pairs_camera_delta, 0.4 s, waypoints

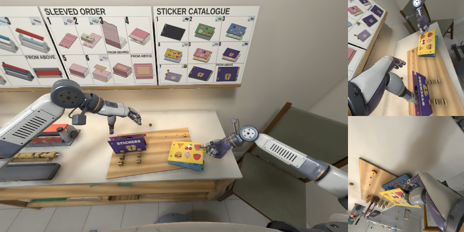R 145 162 597, -99 10 10, 14 74 66, 0, tips 16 41 125, 23 54 125, 7 53 125, -10 43 56, -22 42 51. L -207 47 500, 0 70 71, -89 32 -32, 96, tips 15 12 123, 21 -106 124, 4 -106 125, -13 -107 122, -28 -104 102. Base. Head -3 45. Camera 622, 0 -70 -71

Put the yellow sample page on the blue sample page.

R: position x=+2 y=+7 z=+4 rotation rx=+4.6 ry=+0.4 rz=+1.6 thumb thumb_x=+2 thumb_y=+21 thumb_z=-9 index index_x=-2 index_y=-11 index_z=-4 middle middle_x=-2 middle_y=-10 middle_z=-6 ring ring_x=+0 ring_y=+0 ring_z=+0 little little_x=+0 little_y=+0 little_z=+0 | L: position x=+0 y=+0 z=+0 | base forward=+0 left=+0 turn_left=+0.0
